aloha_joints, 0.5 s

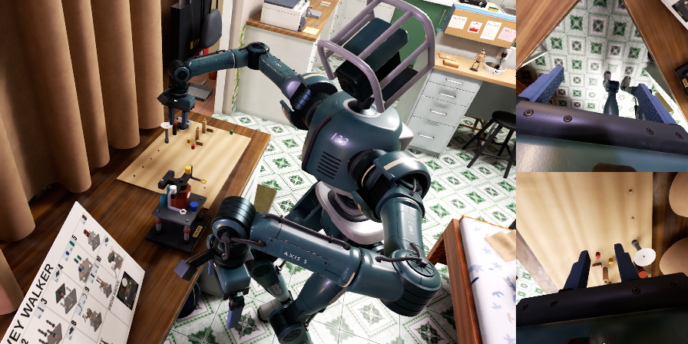R joints 116 82 -123 93 93 -82 -42, 404 -507 166, 0 0 -100, 78 -63 0, 38. L joints 106 53 -94 89 99 -99 36, 496 310 292, 0 0 -100, 0 -100 0, 110. Torso joints 373. Base. Camera 672 685 930, -37 -69 -62, -92 37 15
[1.845, 0.933, -1.643, 1.549, 1.732, -1.722, 0.623, 1.00, 2.022, 1.436, -2.155, 1.616, 1.625, -1.433, -0.729, 0.35, 0.373, 0.000, 0.000, 0.000]

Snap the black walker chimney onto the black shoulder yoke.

[1.845, 0.933, -1.643, 1.548, 1.732, -1.722, 0.623, 1.00, 1.866, 1.436, -2.145, 1.220, 1.713, -1.315, -1.141, 0.35, 0.373, 0.000, 0.000, 0.000]
